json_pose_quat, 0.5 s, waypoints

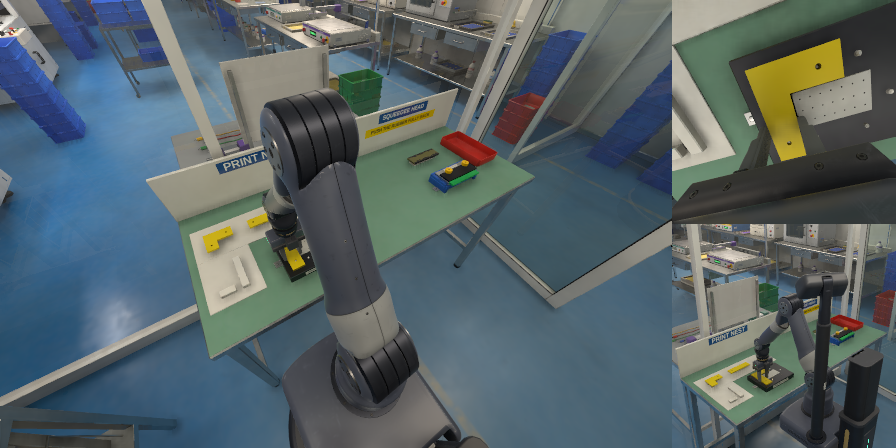R 450 12 45, 0 0 -100, -1 -100 0, 40. Base. Camera 8 114 692, 56 -33 -76, -51 -86 0
{"arm": {"position": [0.450, 0.012, 0.045], "rotation": [0.001, 1.000, -0.004, 0.001], "gripper": 0.040}, "base": [0.000, 0.000, 0.000]}

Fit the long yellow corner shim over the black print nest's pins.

{"arm": {"position": [0.450, 0.013, 0.041], "rotation": [0.001, 1.000, -0.003, 0.001], "gripper": 0.052}}
